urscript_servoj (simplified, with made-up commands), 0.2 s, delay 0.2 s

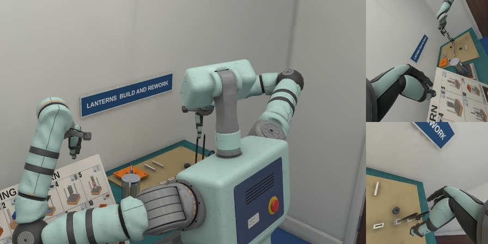R joints 128 100 -125 118 -139 85 -110, 481 -443 172, 0 0 -100, 66 -75 0, 47, tips 13 -1 105, 12 80 105, 5 36 62. L joints 61 52 8 122 139 -132 59, 426 198 324, 10 -14 -99, -58 80 -17, 9, tips 13 -29 105, 18 -50 105, 4 -50 106. Torso joints 201. Base. Camera -573 1013 957, 57 -73 -39, -78 -63 5
right: servoj([2.2382, 1.7500, -2.1864, 2.0531, -2.4330, 1.4754, -1.9177])
right: rq_move(107)
right: set_thumb([0.013, -0.001, 0.105])
right: set_index([0.012, 0.080, 0.105])
right: set_middle([0.005, 0.036, 0.062])
left: servoj([1.0570, 0.9063, 0.1451, 2.1357, 2.4243, -2.3052, 1.0341])
left: rq_move(228)
left: set_thumb([0.013, -0.029, 0.105])
left: set_index([0.018, -0.050, 0.105])
left: set_middle([0.004, -0.050, 0.106])
set_torso([0.201])
set_base([0.000, 0.000, 0.0000])

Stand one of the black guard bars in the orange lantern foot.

right: servoj([2.2323, 1.7466, -2.1868, 2.0534, -2.4367, 1.4707, -1.9097])
right: rq_move(108)
right: set_thumb([0.013, 0.000, 0.105])
left: rq_move(229)
set_base([0.000, 0.000, -0.0001])
